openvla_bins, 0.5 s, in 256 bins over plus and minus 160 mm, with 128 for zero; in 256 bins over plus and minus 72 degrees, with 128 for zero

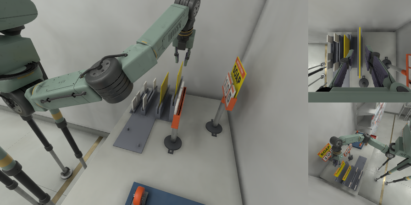R 132 -207 701, 9 47 88, 96 19 -21, 30. Base. Camera 562, 2 -79 -61

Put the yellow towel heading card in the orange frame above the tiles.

128 164 155 128 128 128 43 128 128 128
